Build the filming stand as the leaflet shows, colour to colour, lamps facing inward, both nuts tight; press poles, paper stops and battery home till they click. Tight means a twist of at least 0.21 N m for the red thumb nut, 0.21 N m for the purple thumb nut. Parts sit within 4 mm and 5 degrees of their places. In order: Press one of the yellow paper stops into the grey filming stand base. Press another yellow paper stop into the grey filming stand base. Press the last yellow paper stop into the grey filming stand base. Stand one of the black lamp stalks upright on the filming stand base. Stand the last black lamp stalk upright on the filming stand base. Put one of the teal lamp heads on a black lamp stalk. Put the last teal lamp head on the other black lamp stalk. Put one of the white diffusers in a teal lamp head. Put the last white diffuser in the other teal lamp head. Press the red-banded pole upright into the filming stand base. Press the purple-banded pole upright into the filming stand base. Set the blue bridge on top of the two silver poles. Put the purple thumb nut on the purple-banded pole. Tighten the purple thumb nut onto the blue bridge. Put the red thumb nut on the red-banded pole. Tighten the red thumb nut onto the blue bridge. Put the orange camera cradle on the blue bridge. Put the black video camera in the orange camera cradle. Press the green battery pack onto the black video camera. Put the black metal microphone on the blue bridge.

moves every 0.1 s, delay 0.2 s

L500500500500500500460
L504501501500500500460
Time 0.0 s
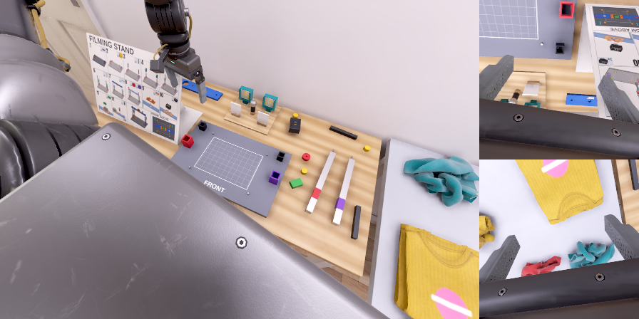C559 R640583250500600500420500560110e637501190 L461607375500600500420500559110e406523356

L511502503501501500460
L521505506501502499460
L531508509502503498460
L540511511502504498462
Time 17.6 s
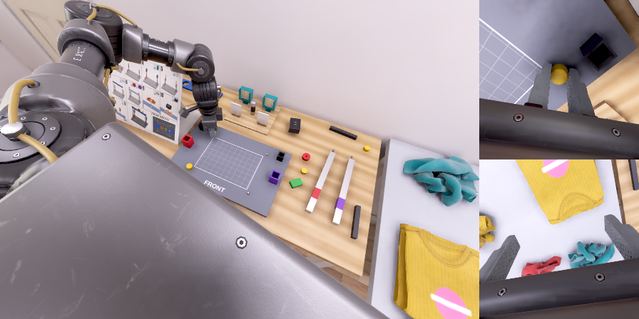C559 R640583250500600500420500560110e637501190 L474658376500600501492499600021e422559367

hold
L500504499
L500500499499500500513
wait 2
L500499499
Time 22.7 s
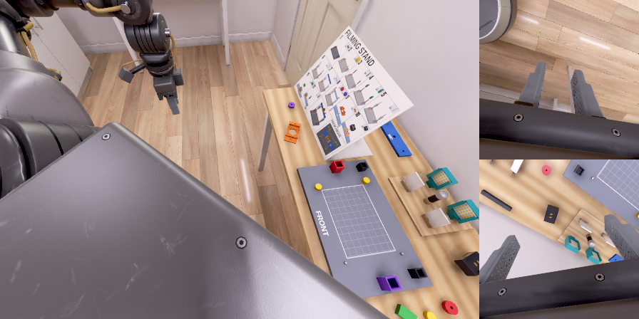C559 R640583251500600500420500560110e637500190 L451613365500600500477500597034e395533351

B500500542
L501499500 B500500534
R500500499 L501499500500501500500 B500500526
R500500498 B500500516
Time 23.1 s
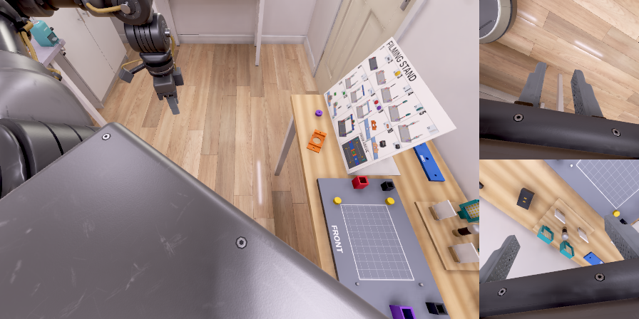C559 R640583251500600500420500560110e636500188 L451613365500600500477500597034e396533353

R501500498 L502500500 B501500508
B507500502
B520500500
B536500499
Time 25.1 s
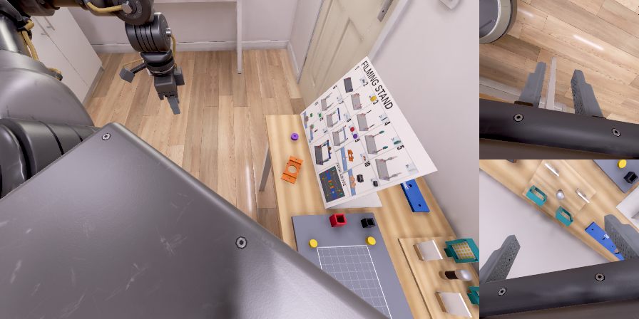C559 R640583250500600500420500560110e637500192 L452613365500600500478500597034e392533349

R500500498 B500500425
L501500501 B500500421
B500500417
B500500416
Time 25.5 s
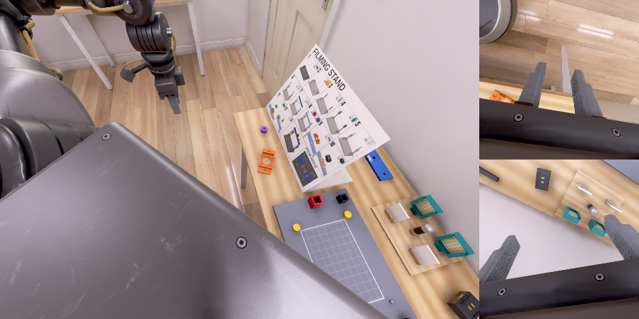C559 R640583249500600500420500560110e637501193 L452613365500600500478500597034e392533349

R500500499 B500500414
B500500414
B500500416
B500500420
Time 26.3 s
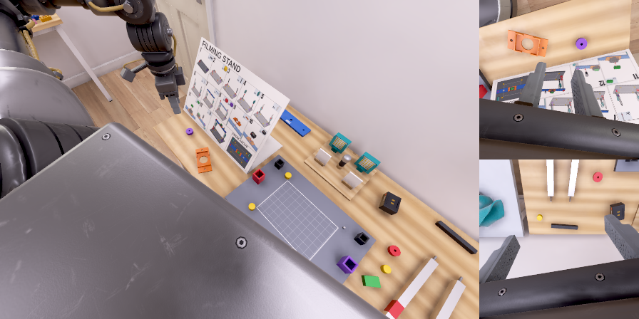C559 R640583249500600500420500560110e637501193 L452612365500600500478500597034e392533350

R500500501 L499500500 B500500454
B500500463
R499499501 B500500473
R499499501 L499500500 B500500483
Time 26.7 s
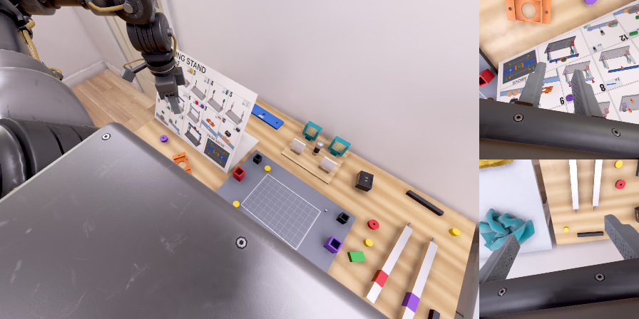C559 R640583250500600500420500560110e636501189 L452612365500600500478500597034e395533352

R499499502 L498500499
hold
hold
hold
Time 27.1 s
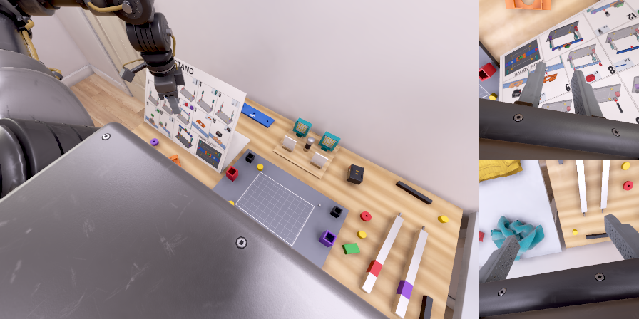C559 R640583250500600500420500560110e636500190 L452612365500600500478500597034e395533352

hold
R501500498
R503502493500500498500e498497495
R506505485500500497500e495495489
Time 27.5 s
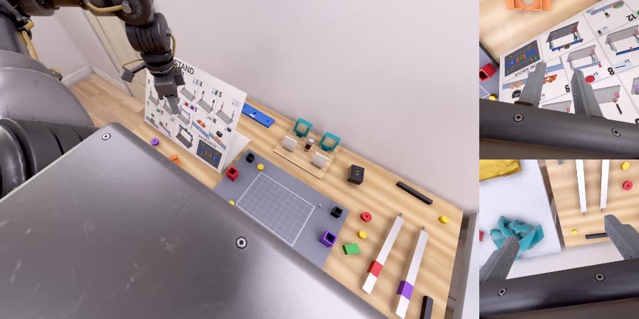C559 R640583250500600500420500560110e636500190 L452612365500600500478500597034e395533352

R510510474499500494500e493494481
R514515465499500492500e493496475
R518520456499500490500e495502468
R520524450499500489500e496508464
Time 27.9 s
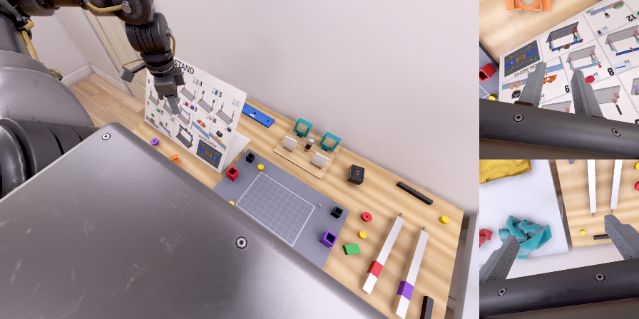C559 R643586243506600499420505560110e635499185 L452612365500600500478500597034e395533351

R521526448498500488500e496512463
R521526448498500488500e494513464
R521526449498500488500e495518463
R521527449498500487500e494519464
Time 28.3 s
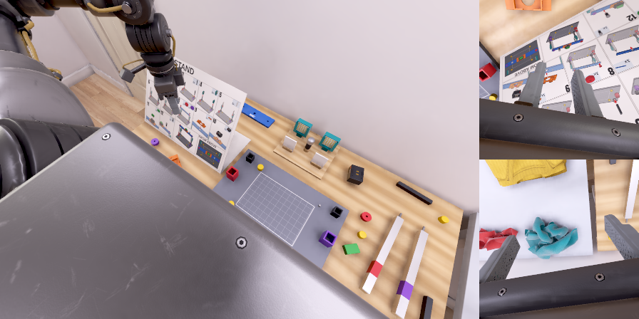C559 R652597221523597497422520559110e632503168 L452612365500600500478500597034e395533352

R521529450498500487500e494524463
R520530451498500488500e493529464
R519533453498500488500e492528466
R518535456498500488500e492522475
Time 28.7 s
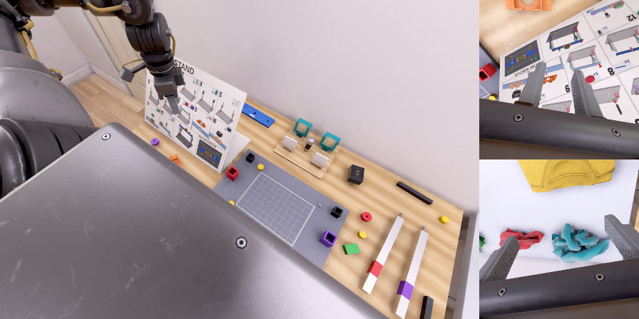C559 R659607203537593496426532559110e630510156 L452612365500600500478500597034e395533352

R515534464498501489500
R511532473498501491500
R507525484499500493500
R504517492499500495500
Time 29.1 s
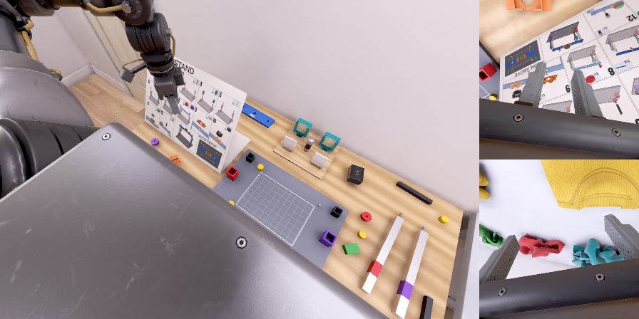C559 R666621187550586494432544558110e628519145 L452612365500600500478500597034e395533352

R501508498
R500503500
hold
hold
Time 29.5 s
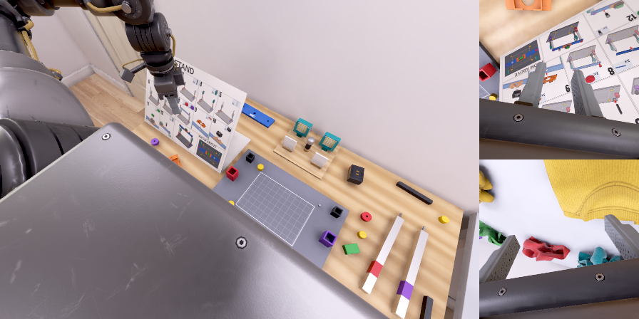C559 R667627184555583493434549558110e628524144 L452612365500600500478500597034e395533352

Re499504497
Re497509492
Re496515489
Re495516488
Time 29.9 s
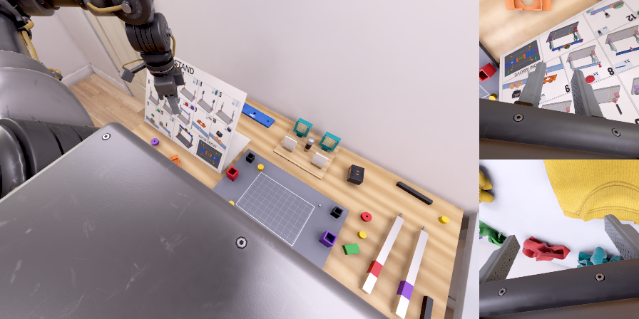C559 R667627184555583493434549558110e628526142 L452612365500600500478500597034e395533352

Re496515490
R500500500e496514491
Re497513493
Re497515493
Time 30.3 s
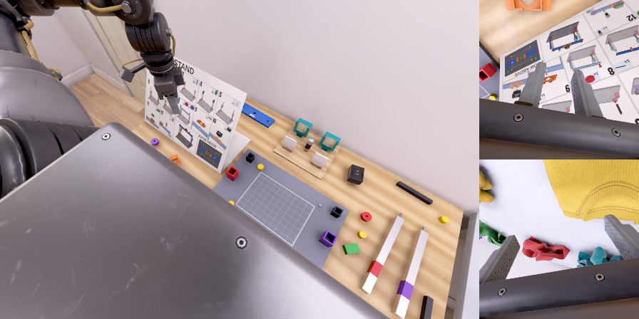C559 R667627184555583493434549558110e627531139 L452612365500600500478500597034e395533352

Re497515493
Re497513494
Re497511495
Re498512496
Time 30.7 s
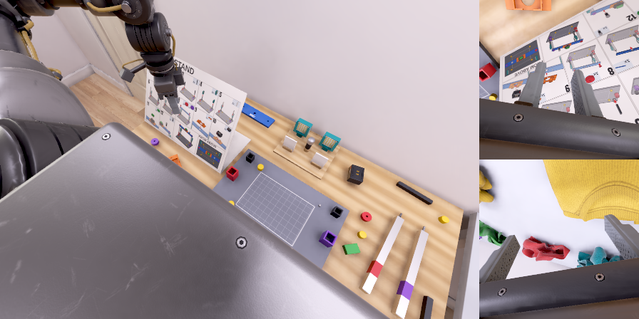C559 R667627184555583493434549558110e625537136 L452613365500600500478500597034e395533352

Re497511496
Re497512496
Re497513496
Re497512497
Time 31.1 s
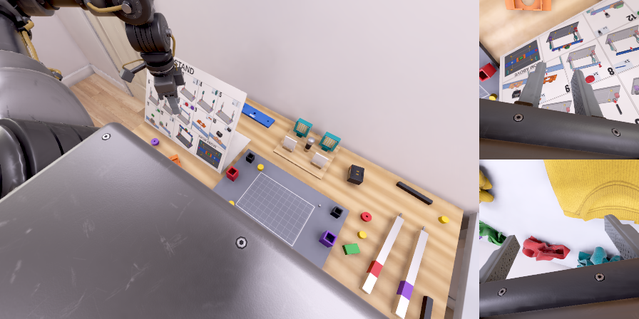C559 R667627184555583493434549558110e624541134 L452612365500600500478500597034e395533352

Re499512497
Re498513497
Re497513498
Re498513497
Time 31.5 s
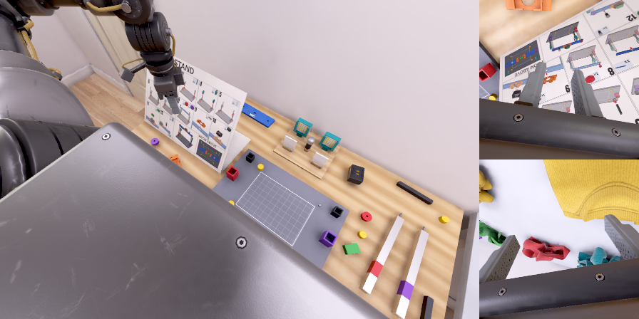C559 R667627184555583493434549558110e623546133 L452612365500600500478500597034e395533352

Re498513497
Re498513497
Re498513497
hold
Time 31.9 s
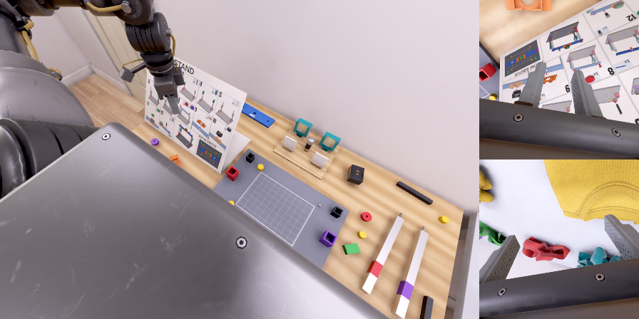C559 R667627184555583493434549558110e622551132 L452612365500600500478500597034e395533352

hold
hold
R496500506500498501460
R491501512500495502460e506494503
R485502521501491503460e507489508
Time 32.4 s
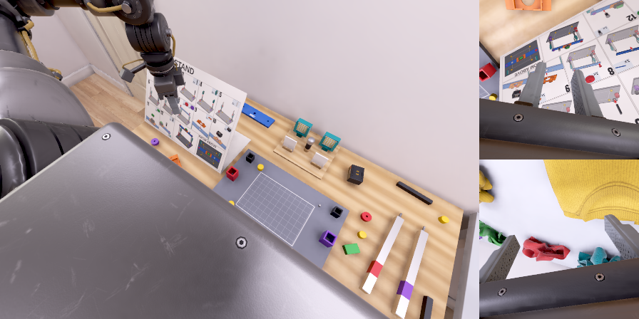C559 R667627184555583493434549558110e622555131 L452612365500600500478500597034e395533352

R480504528500488505460e513488513
R475505535500485506460e516493518
R471507540500483507460e519497522
R469508542500482507500
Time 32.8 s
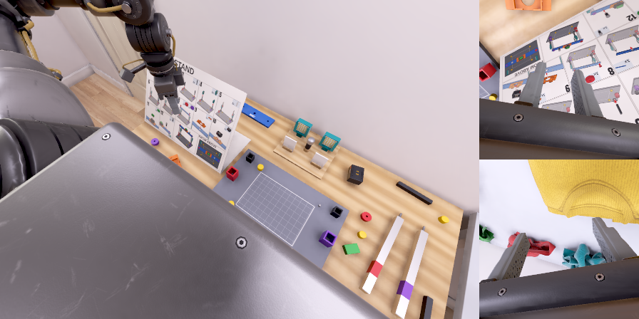C559 R661628193551586500425545548067e627551137 L452613365500600500478500597034e395533352

R468507542499481507500
R469507542498481507500
R468508542498481507500
R469508541498482507500
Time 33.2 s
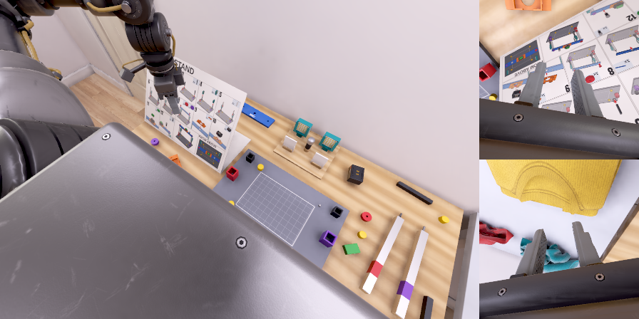C559 R648631210541590511411538526034e636551149 L452612365500600500478500597034e395533352

R468508540497481507500e521499548
R468508541496481507500e522498554
R469508541496481506500e519492559
R468509540496482506500e515490562
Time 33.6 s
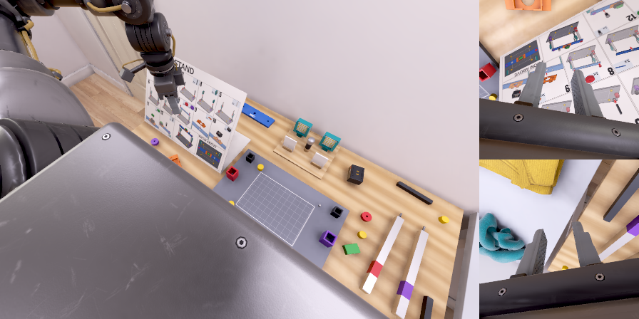C559 R635635227529594517404529500034e645551169 L452612365500600500478500597034e395533352

R469507540496482505500
R469508539495482505500
R469509539495481505500
R469510539495481505500
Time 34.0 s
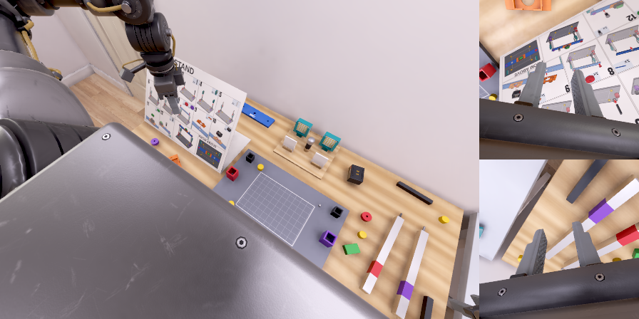C559 R624637241519597517405522477034e650548188 L452612365500600500478500597034e395533352

R469510539495482505500
R469511538494482504500
R469511538494481503500e488504558
R470512537494481503500
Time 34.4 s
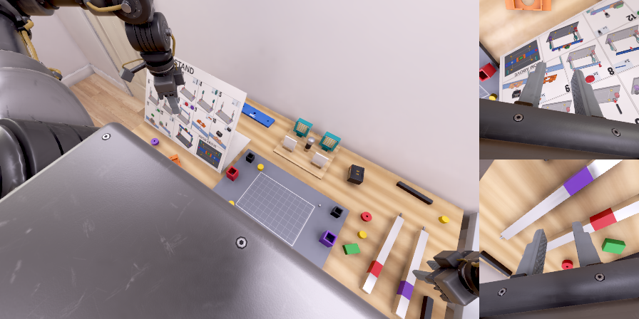C559 R610642259507599512415512449034e648551218 L452612365500600500478500597034e395533352

R473513535494482502500
R477515529495485502500
R482515522496488501500
R488513514497491501500
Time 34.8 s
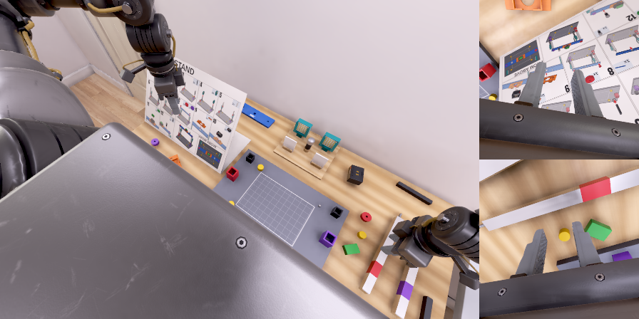C559 R600647272502600505428505430034e643554235 L452613365500600500478500597034e395533352

R493509509498494501500
R497505504499497500500
hold
hold
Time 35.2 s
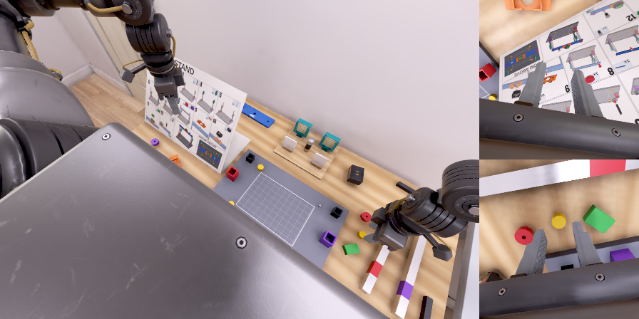C559 R594652280500600500439500421034e637558246 L452613365500600500478500597034e395533352

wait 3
R501500500
hold
R501499499
hold
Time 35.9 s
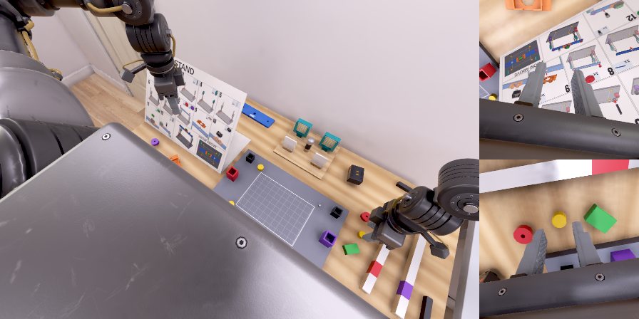C559 R594653280500600500439500420034e637558246 L452613365500600500478500597034e395533352

hold
R500500500
R500504500
R500510500
R500516500
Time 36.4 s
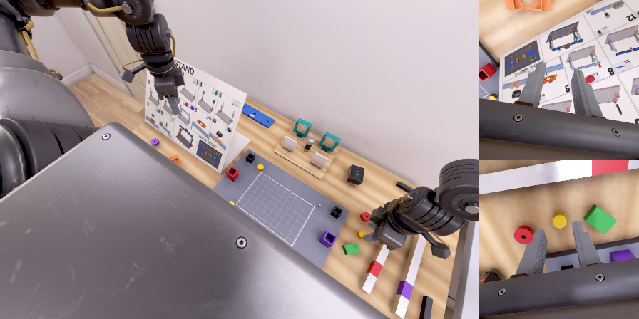C559 R594652280500600500439500420034e637558246 L452613365500600500478500597034e395533352

R500521499
R500521499
R500517499e498509501
R499509500500500500466
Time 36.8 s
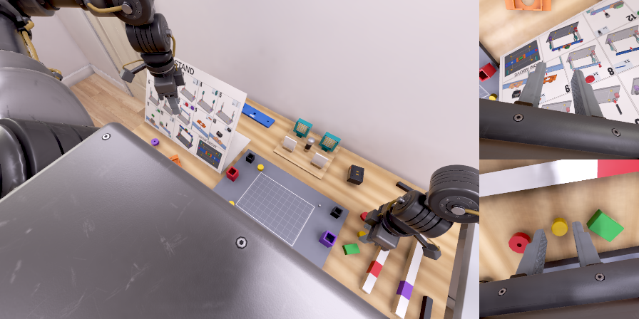C559 R594660279500600500439500420034e637564246 L452613365500600500478500597034e395533352

hold
hold
R500499500
hold
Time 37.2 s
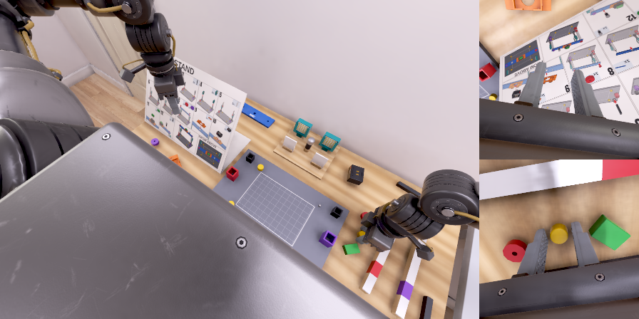C559 R594663279500600500439500420021e636565246 L452613365500600500478500597034e395533352

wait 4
R500494500
R500487500
R497476502
R493469505
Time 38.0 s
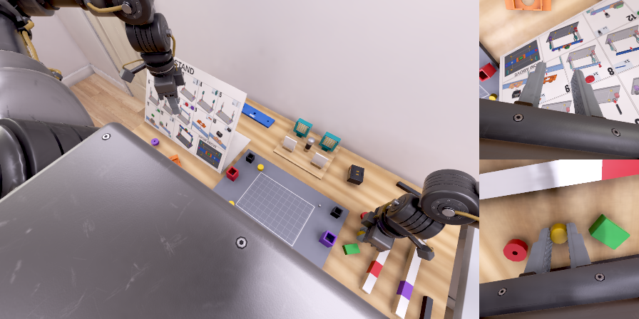C559 R594662279500600500439500420021e636564246 L452613365500600500478500597034e395533352

R483468513e491476519
R474471520e481470532
R465479527e473474540
R459487530e467486541
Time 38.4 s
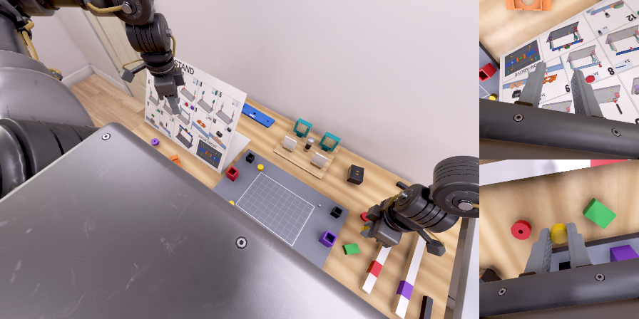C559 R591651282500600500439500421021e635556250 L452613365500600500478500597034e395533352

R457496531e465498538
R460502530e464503535
R468511524
R476516518
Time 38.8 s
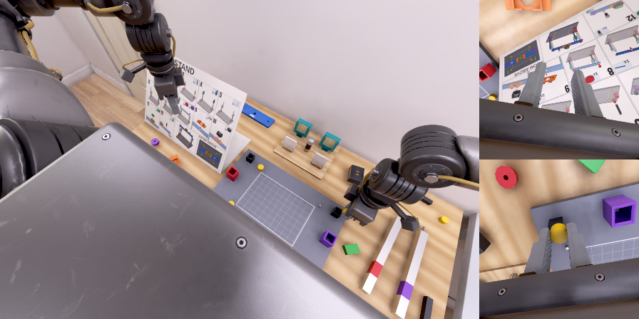C559 R576645293500600500439500420021e623550266 L452613365500600500478500597034e395533351

R487517510
R495513504
R499507500
hold
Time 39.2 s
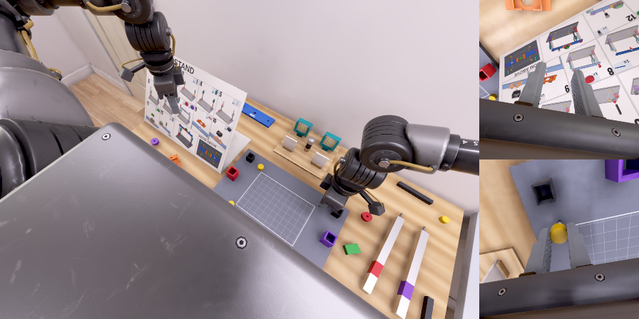C559 R565650301500600500439500420021e612555275 L452612365500600500478500597034e395533351

R500500500
hold
hold
R501501499
R501503499
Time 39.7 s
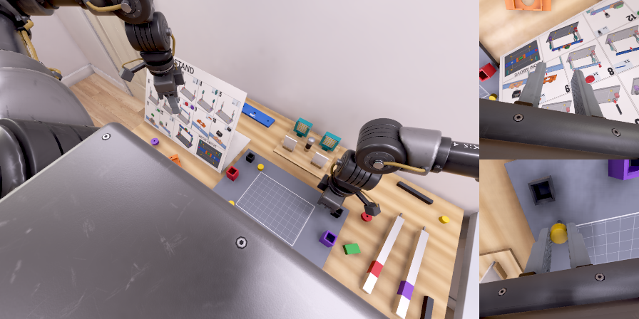C559 R565651302500600500439500420021e612556275 L452612365500600500478500597034e395533351

R500505500
R500506500
R500506500
R500506500
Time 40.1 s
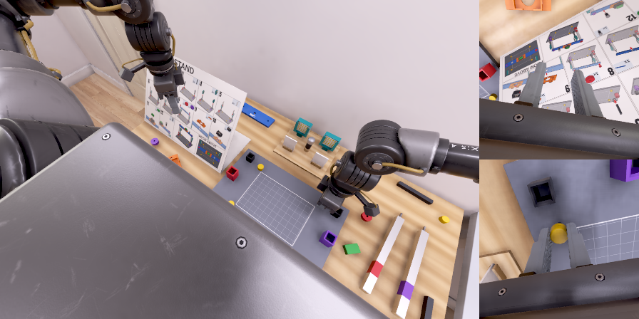C559 R565653302500600500439500420021e612556275 L452612365500600500478500597034e395533352

R500506500
R500506500
R500506500
R500506500
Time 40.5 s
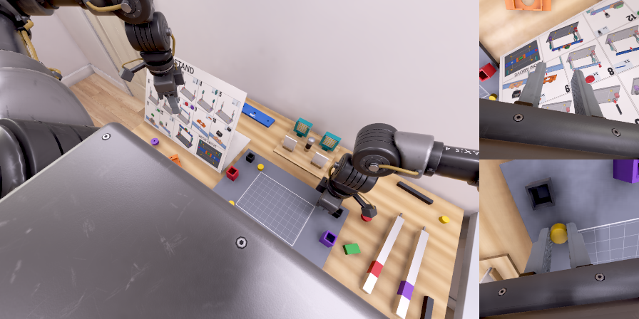C559 R565656302500600500439500420021e612559275 L452612365500600500478500597034e395533352

R500506500
R500507500
R500507500
R500508500
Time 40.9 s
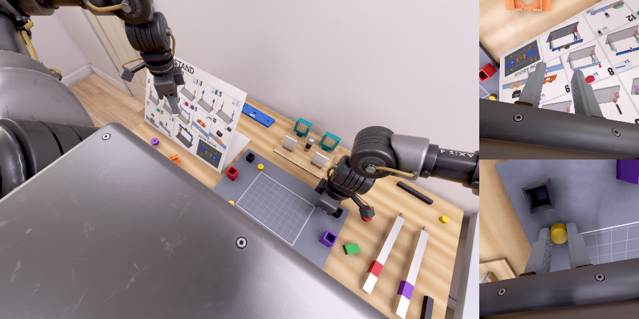C559 R565658301500600500439500420021e612560275 L452612365500600500478500597034e395533352

R500509500
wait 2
R500505500
R500501500500500500513
R500500500
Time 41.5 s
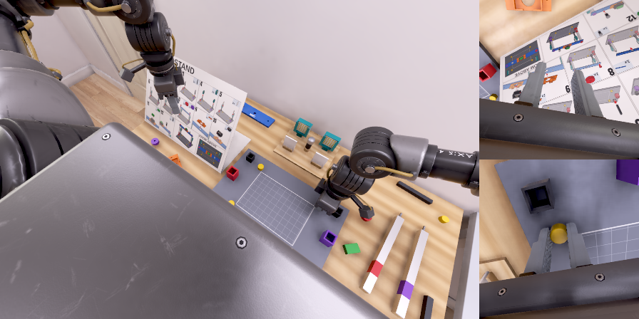C559 R565658302500600500439500420021e612561275 L452612365500600500478500597034e395533352

hold
hold
R500498499
R501491500
